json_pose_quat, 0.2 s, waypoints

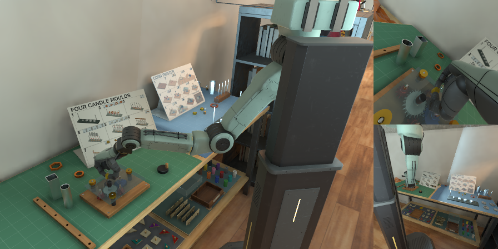R 117 693 64, 2 2 -100, 61 79 3, 3, tips 22 39 128, 24 69 130, 8 54 76, -14 51 67. Base. Camera -835 509 821, 87 -13 -47, -14 -99 3
{"arm": {"position": [0.117, 0.693, 0.064], "rotation": [0.003, 0.321, 0.947, 0.014], "gripper": 0.003, "thumb": [0.022, 0.039, 0.128], "index": [0.024, 0.069, 0.130], "middle": [0.008, 0.054, 0.076], "ring": [-0.014, 0.051, 0.067]}, "base": [0.000, 0.000, 0.000]}

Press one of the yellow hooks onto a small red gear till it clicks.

{"arm": {"gripper": 0.000, "thumb": [0.026, 0.060, 0.117], "index": [0.028, 0.050, 0.118], "middle": [0.008, 0.054, 0.077], "ring": [-0.013, 0.051, 0.068]}}
